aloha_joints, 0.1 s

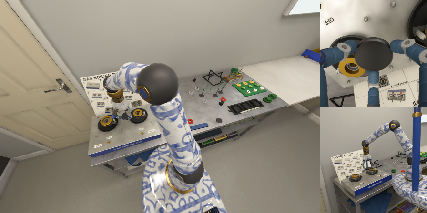R joints -25 23 5 101 -2 56 -2, 454 218 1032, 0 0 -100, 84 54 0, 53, tips 0 -35 147, 30 17 146, -30 17 147. Torso joints 576. Base. Camera 13 128 1595, 61 -19 -77, -31 -95 0
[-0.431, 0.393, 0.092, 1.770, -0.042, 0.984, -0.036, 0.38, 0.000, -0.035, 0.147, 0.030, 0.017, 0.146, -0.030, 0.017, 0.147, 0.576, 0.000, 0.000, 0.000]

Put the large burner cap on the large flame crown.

[-0.514, 0.486, 0.084, 1.626, -0.045, 1.025, 0.143, 0.27, 0.000, -0.024, 0.144, 0.016, 0.009, 0.142, -0.016, 0.009, 0.142, 0.576, 0.000, 0.000, 0.000]
